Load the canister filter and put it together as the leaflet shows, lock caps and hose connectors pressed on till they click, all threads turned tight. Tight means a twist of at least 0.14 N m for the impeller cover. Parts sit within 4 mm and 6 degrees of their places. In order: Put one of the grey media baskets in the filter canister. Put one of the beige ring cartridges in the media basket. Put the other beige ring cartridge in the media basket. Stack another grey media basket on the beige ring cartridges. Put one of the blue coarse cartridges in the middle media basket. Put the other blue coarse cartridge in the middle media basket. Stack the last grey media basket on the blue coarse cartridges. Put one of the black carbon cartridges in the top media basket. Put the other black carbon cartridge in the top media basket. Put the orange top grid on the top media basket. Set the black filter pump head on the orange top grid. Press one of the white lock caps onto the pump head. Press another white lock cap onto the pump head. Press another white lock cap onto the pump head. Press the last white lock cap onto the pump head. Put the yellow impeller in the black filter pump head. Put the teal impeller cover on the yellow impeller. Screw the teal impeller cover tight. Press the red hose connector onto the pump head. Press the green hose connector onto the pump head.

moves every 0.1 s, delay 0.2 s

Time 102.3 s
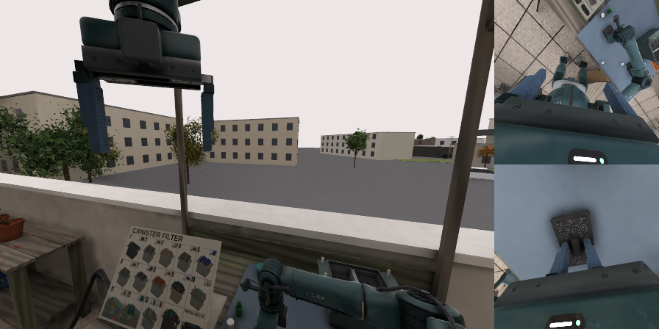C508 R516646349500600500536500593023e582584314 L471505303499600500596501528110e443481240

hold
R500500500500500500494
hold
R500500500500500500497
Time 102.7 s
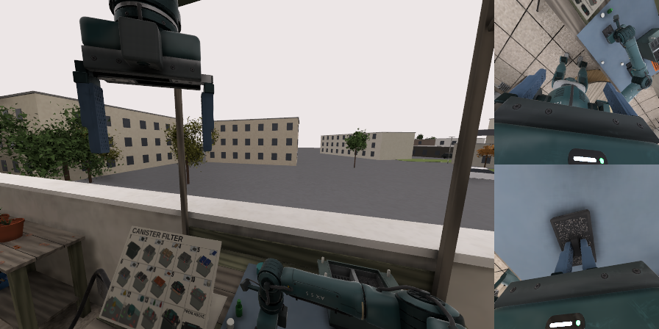C508 R516646349500600500536500593012e582584314 L471505303499600500596501528110e443481240

hold
R500500500500500500497
R500500500500500500497
R500500500500500500497
R500500500500500500497
R500500500500500500497
R500500500500500500497
R500498500500500500497
R501489501500500500497
R503477502500498500497
R511464505500492500497
R520454508500486500497
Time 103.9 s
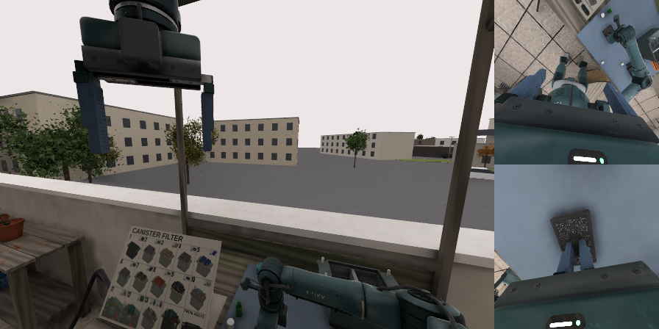C508 R516644349500600500536500593011e582583314 L471505303499600500596501528110e443481240

R528451511500481500497
R533453513500477500497
R535454515500475500497
R535454515500475500497
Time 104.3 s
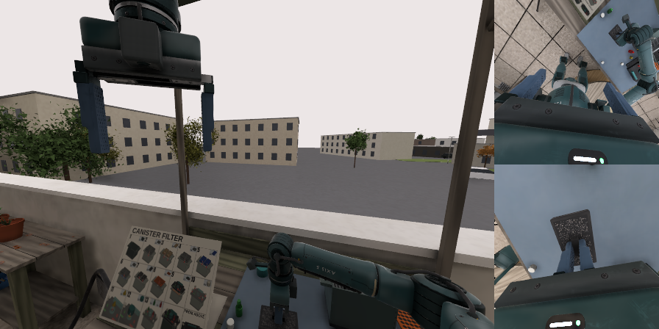C508 R524625352500600501517500598011e588574314 L471506303499600500596501528110e443481240

R536455515500475499497
R537457516500473499497
R542466518499470500497
R548477520500466500497
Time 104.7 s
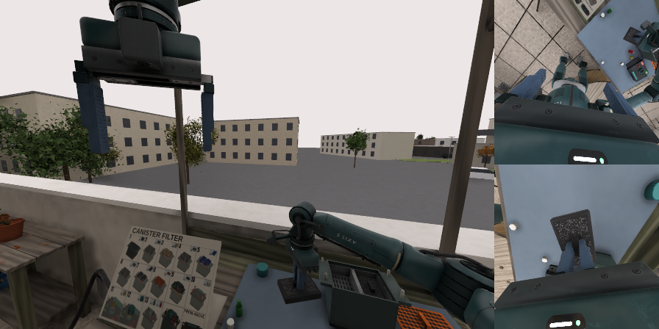C508 R540605359500600501479499598011e596565311 L471506303499600500596501528110e443481240

R552489521500463500497
R554499522500461499497
R552512521500463499497
R545523519501467500497
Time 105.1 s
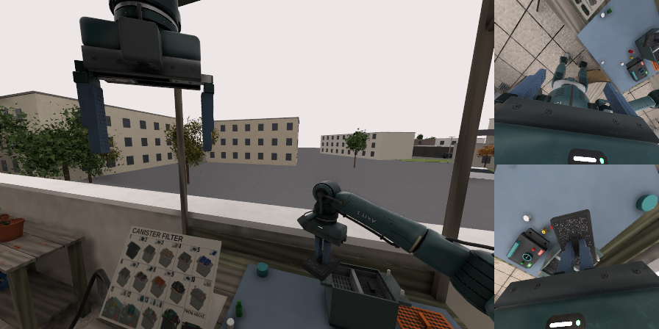C508 R561594367500600500435500576011e601559308 L471505303499600500596501528110e443481240

R532529514501477500504
R518528508500486499500
R508517503500493499500
hold
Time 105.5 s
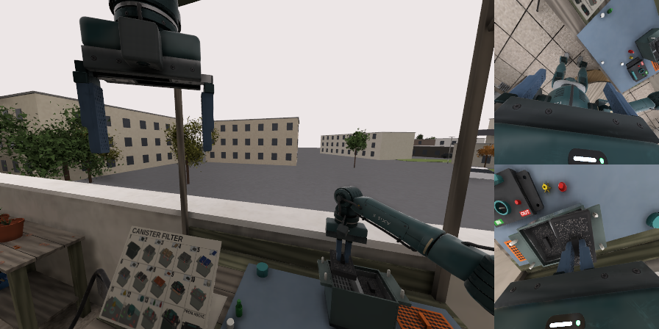C508 R581602375500600500407500538011e604560305 L471505303499600500596501528110e442481240

R500500500
hold
R499501500
R499506500
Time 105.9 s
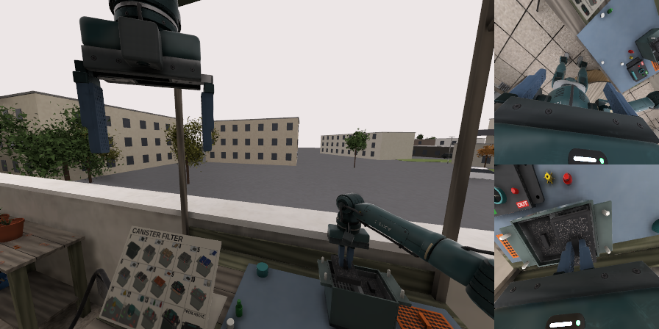C508 R583607376501600500405501532011e604562305 L471505303499600500596501528110e443481240

R500512500
R500517500
R500520500
R500521500
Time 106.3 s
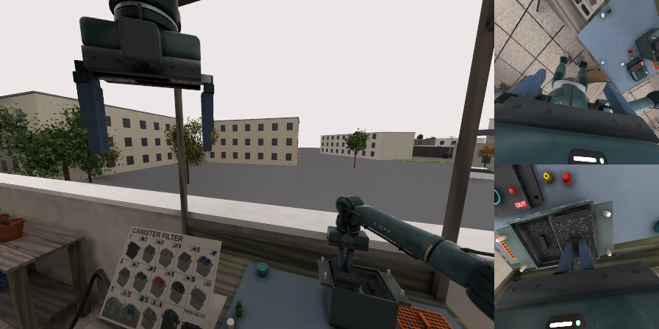C508 R583610376501600500405501532011e604562305 L471505303499600500596501528110e443481240

R500521500
R500518500
R500512500
R500506500
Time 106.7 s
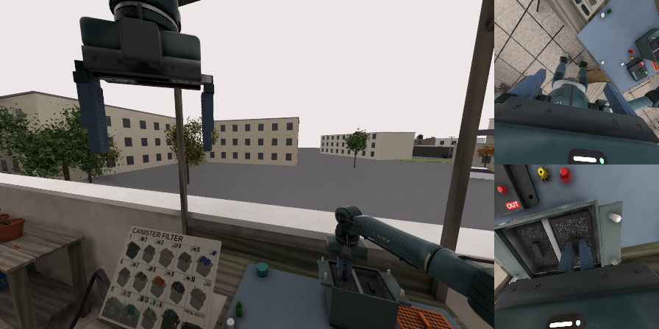C508 R583619376501600500405501532011e604565305 L471505303499600500596501528110e443481240

hold
hold
hold
R500501500500500500511
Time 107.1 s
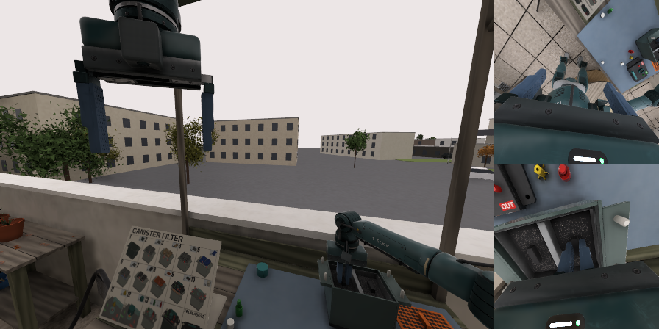C508 R583622376501600500405501532011e604566305 L471505303499600500596501528110e443481240

hold
hold
hold
hold
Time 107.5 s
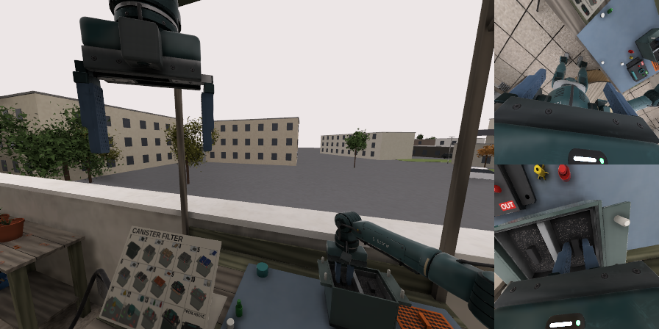C508 R583622376501600500405501532022e604567304 L471505303499600500596501528110e443481240

hold
R501484498500501500500
R503468495500504500500
R509464482500513500500
R516469469500523500500
R522481459500530500500
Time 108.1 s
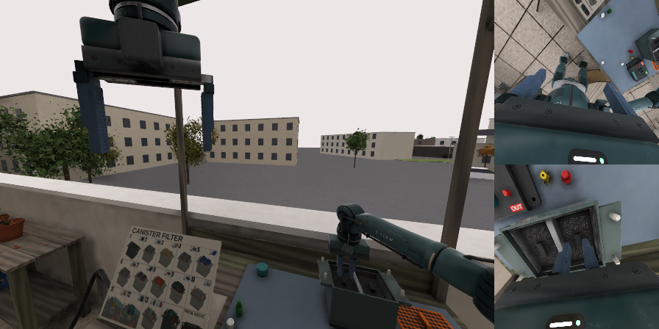C508 R584613374501600500407501537022e605564304 L471506303499600500596501528110e443481240

R525492453500534500500
R526499451500536500500
R525505451499536501500
R524515454499534501500
